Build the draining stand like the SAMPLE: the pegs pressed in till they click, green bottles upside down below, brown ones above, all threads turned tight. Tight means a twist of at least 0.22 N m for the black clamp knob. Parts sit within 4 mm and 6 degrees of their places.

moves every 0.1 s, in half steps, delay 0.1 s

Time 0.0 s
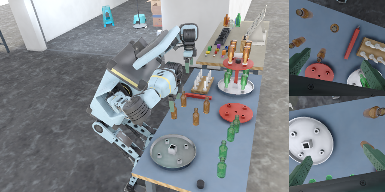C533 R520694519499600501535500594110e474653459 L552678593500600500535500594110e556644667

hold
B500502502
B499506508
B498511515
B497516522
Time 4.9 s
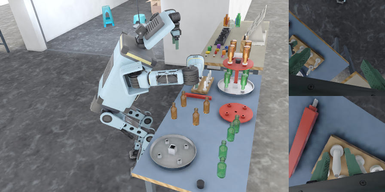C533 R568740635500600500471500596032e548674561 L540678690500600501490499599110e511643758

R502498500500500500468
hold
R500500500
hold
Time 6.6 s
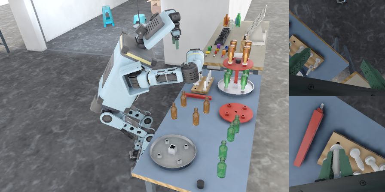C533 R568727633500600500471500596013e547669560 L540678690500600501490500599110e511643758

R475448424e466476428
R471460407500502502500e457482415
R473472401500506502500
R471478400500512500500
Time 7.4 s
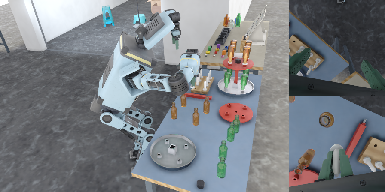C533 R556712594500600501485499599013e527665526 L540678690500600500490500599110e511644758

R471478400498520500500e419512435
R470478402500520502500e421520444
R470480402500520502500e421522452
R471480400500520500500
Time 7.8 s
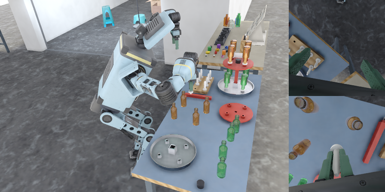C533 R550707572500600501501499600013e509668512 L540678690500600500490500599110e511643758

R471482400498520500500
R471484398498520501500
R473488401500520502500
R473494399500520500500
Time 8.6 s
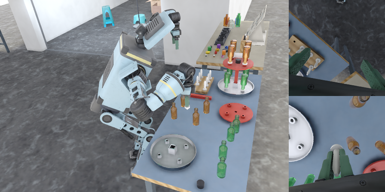C533 R538705528500600500531499595013e476683500 L540678690500600500490500599110e511643758

R480536405500520500500e436502501 Le500500500
R480540405498518500500e438490501 Le500500500
R480542406498514500500e445478505
R482544413e460480505
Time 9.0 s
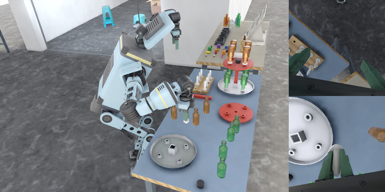C533 R533713506500600500544500590013e462684500 L540678690500600500490500599110e511644758

R484544422
R489542436
R490540450
R495524472
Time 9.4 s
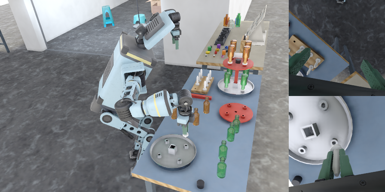C533 R530722490500600500545500589013e455681501 L540678690500600500490500599110e511644758

hold
hold
hold
R503524505
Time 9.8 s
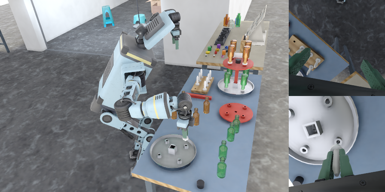C533 R529724488500600500545500589013e454681501 L540678690500600501490500599110e511644758

R504544507
R503544505
R501534502
R500530500
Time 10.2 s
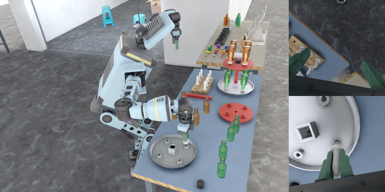C533 R530732489500600500545500589013e454681501 L540678690500600501490499599110e511644758

R500530500
R501536502e500506500
R501546502e500508500
R502542500502500500500e500504500
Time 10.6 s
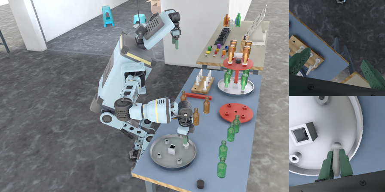C533 R530737489501600499546501589013e454681501 L540678691500600500490500599110e511644758

Re498506500
hold
hold
R500518502
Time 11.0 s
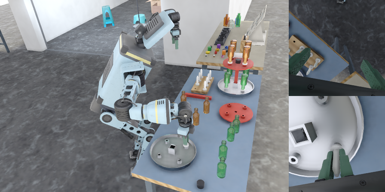C533 R530737489501600499546500589013e454682501 L540678691500600500490500600110e511643758

R500504502501500502519
R501500502
hold
hold
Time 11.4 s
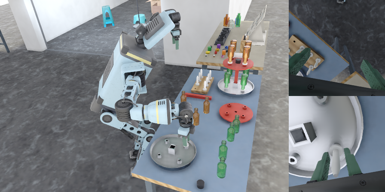C533 R530738489500600500546500589032e454682501 L540678690500600501490499599110e511643758

R498494500
R499468498
R500436500
R502412507500498500500
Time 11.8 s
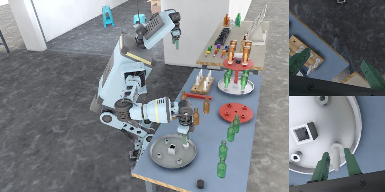C533 R530733489500600500546500589032e454681501 L540678690500600501490499599110e511643758

R504404515500496500500
R516416543500490500500
R528440571500486500500
R537464591500484500500
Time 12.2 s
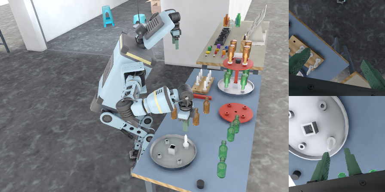C533 R532714496500600500541500591032e457680501 L540678690500600501490499599110e511643758

R539482600500484500500
R539492602502486500500
R541494603502486500500
R541496601500486500500
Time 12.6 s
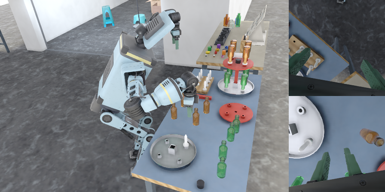C533 R541710518500600500531500595032e468679500 L540678690500600501490499599110e511643758

R541498603500486500500
R539500602502486500500
R541500603502486500500
R541500603500486500500
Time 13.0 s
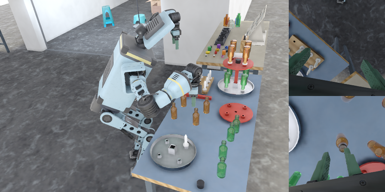C533 R550709540500600500520500598032e485680502 L540678690500600501490499599110e511643758

R541500603500486500500
R539500600500486500500e591498539
R541500603500486500500e589490547
R541498603500486498500e588494554
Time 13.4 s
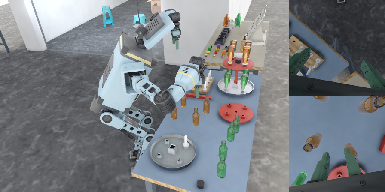C533 R559710563499600500509500600032e506680509 L540678690500600501490499599110e511643758

R541500603502486499500e582490559
R539502602502486500500e574474561
R539500600500486500500e568472566
R541502601500486498500
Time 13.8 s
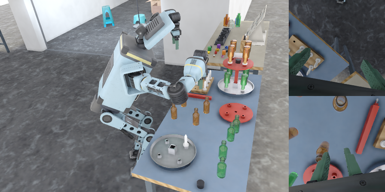C533 R568709585499600500499500600032e525677522 L540678690500600501490499599110e511644758

R541508601500486498500
R539514602500486500500
R537518600500486500500
R537526593500486498500e542502580
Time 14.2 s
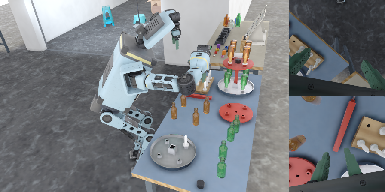C533 R576712608499600500488500599032e539675540 L540678690500600501490499599110e511643758

R535530585500486498500e533504574
R528532569500488500500e526510564
R520532554500490500500e518512552
R511520530
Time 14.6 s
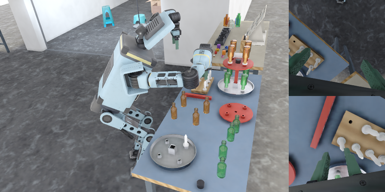C533 R584719626499600499478501597032e548677560 L540678690500600501490499599110e511643758

hold
R500502498
hold
hold
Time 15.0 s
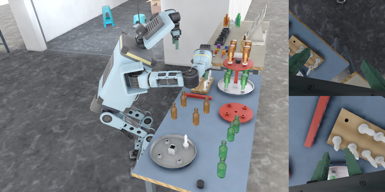C533 R584720627500600500477500597032e549678561 L540678690500600501490499599110e511643758

hold
R500528500
R500558500
R500570498
R500566500
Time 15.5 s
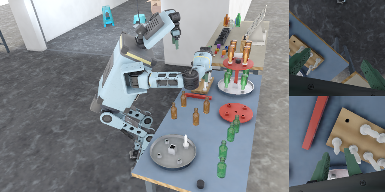C533 R584728627500600500477500597032e549683560 L540678690500600501490499599110e511643758

R500558500
R500546500
R500524500e499504496
R500508500
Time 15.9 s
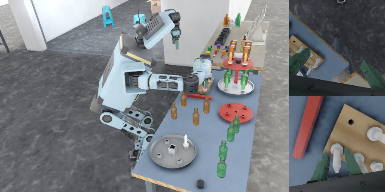C533 R584739627500600500477500597032e548688560 L540678690500600501490499599110e511643758

hold
R500498500502500500468
hold
R500500500500500500500
